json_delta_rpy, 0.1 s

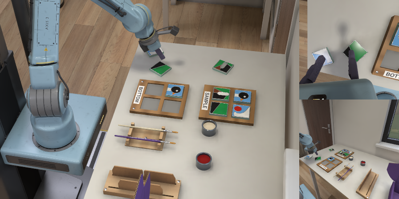R 381 296 58, 39 17 -91, 40 -91 1, 64. Camera 672 -1070 1193, -17 70 -70, 98 21 -3

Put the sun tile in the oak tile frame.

{"arm": {"position": {"x": -7.6, "y": 16.7, "z": -3.8}, "rotation": {"roll": -0.4, "pitch": 0.5, "yaw": 2.5}, "grip": 0.93}}
